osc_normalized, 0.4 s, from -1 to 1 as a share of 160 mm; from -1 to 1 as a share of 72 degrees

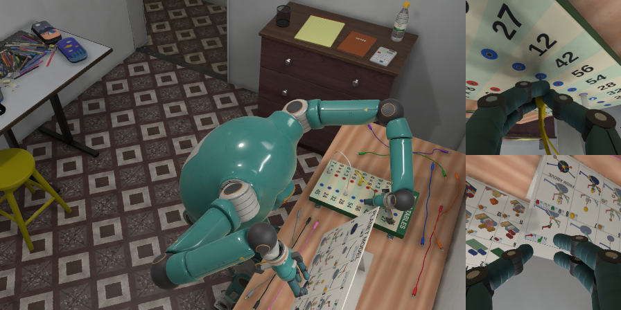R 368 -398 1080, 46 21 -86, -49 87 -5, 22, tips 0 -20 145, 12 19 147, -12 19 147. L 441 187 825, -40 47 -79, -80 -60 4, 0, tips 0 7 144, 12 -1 144, -12 -13 148. Base. Camera 491 -1016 2193, -33 61 -72, 88 48 0

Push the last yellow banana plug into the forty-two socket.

[0.000, 0.000, 0.000, 0.000, 0.000, 0.000, 0.65, 0.000, 0.000, 0.000, 0.000, 0.000, 0.000, 0.000, 0.000, 0.000, -0.002, -0.004, -0.011, 0.000, 0.000, 0.000, 1.00, 0.000, -0.027, -0.015, 0.000, 0.022, -0.010, 0.000, 0.025, -0.014, 0.000, 0.000, 0.000]
